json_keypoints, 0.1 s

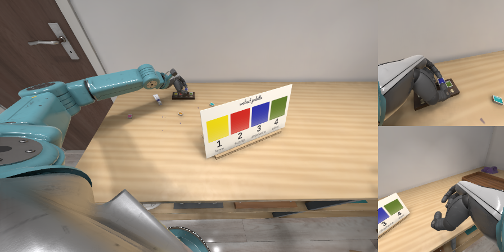R 583 -364 1046, 11 73 -68, 99 -15 0, 18, tips 16 24 107, 17 70 108, 6 44 74. L 659 361 833, 39 -55 -74, -83 -56 -3, 7, tips 18 -30 107, 18 -60 108, 7 -43 68. Base. Head 34 49. Camera 206 44 1199, 54 37 -75, 56 -83 0
{"right": {"points": [569.6, -451.3, 1127.2, 564.5, -361.3, 1045.8, 601.6, -367.0, 1045.7], "thumb": [16.5, 24.2, 106.6], "index": [16.9, 69.8, 107.7], "middle": [6.3, 43.6, 74.4]}, "left": {"points": [612.1, 426.9, 921.5, 648.3, 354.0, 832.3, 670.4, 368.9, 833.1], "thumb": [17.6, -30.1, 106.6], "index": [18.3, -60.2, 108.3], "middle": [6.6, -43.4, 68.1]}, "base": [0.0, 0.0, 0.000], "head": [0.595, 0.855]}

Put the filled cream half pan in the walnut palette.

{"right": {"points": [569.6, -451.3, 1127.2, 564.2, -361.2, 1045.8, 601.9, -367.0, 1045.8], "thumb": [16.6, 23.2, 105.9], "index": [16.6, 69.7, 107.7], "middle": [6.3, 43.7, 74.6]}, "left": {"points": [612.3, 426.8, 913.6, 650.4, 355.2, 824.3, 670.2, 368.9, 825.1], "thumb": [17.4, -31.3, 105.8], "index": [18.9, -56.3, 106.4], "middle": [6.6, -43.4, 68.0]}, "base": [-0.1, 0.2, 0.000]}
